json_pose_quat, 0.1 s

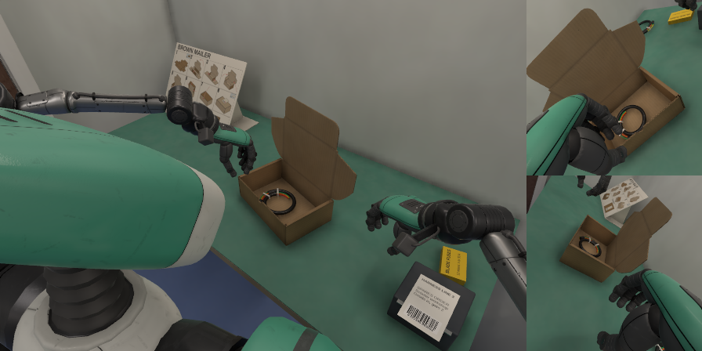R 475 -254 153, 12 12 -99, 66 73 17, 44, tips 15 17 124, 21 76 125, 4 77 126, -13 77 121, -27 78 109. L 518 101 186, -1 0 -100, -78 62 1, 16, tips 15 -31 124, 21 -62 125, 4 -63 125, -13 -63 122, -27 -65 109. Base. Camera 1 -243 668, 68 37 -63, 44 -90 -5
{"right": {"position": [0.475, -0.254, 0.153], "rotation": [0.034, 0.356, 0.931, 0.078], "gripper": 0.044, "thumb": [0.015, 0.017, 0.124], "index": [0.021, 0.076, 0.125], "middle": [0.004, 0.077, 0.126], "ring": [-0.013, 0.077, 0.121], "little": [-0.027, 0.078, 0.109]}, "left": {"position": [0.518, 0.101, 0.186], "rotation": [0.005, 0.435, -0.900, -0.001], "gripper": 0.016, "thumb": [0.015, -0.031, 0.124], "index": [0.021, -0.062, 0.125], "middle": [0.004, -0.063, 0.125], "ring": [-0.013, -0.063, 0.122], "little": [-0.027, -0.065, 0.109]}, "base": [0.000, 0.000, 0.000]}

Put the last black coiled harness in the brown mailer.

{"right": {"position": [0.476, -0.254, 0.152]}, "left": {"position": [0.519, 0.101, 0.185], "rotation": [0.006, 0.434, -0.901, -0.001], "thumb": [0.015, -0.032, 0.124]}, "base": [-0.006, -0.050, 0.078]}
